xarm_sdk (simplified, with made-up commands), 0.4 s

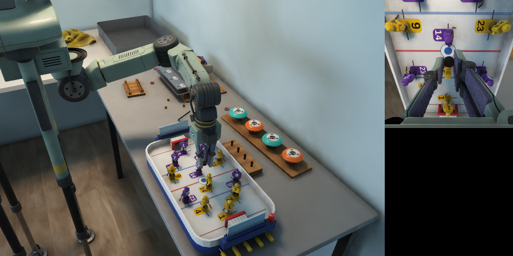R 535 -437 887, 0 1 -100, 100 0 0, 16. Base. Camera 145 -1158 1608, 35 73 -59, 90 -43 0
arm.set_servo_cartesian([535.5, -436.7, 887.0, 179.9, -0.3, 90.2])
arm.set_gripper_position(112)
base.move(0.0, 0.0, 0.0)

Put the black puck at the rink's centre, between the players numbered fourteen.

arm.set_servo_cartesian([535.9, -440.7, 831.2, 179.8, 0.1, 90.3])
arm.set_gripper_position(1)
